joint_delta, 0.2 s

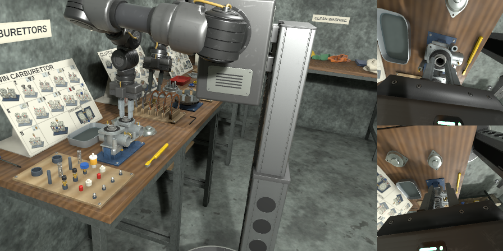R joints 98 49 -107 136 -59 -3 85, 380 -205 1049, 0 34 -94, -100 0 0, 28. L joints 97 -7 -113 98 -65 4 96, 430 -29 987, 0 0 -100, -99 14 0, 26. Torso joints 851. Base. Camera -20 986 1428, 18 -90 -40, -97 -23 6

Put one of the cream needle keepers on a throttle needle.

R500499500500500500501500 L507512507515494502519500 B500500500
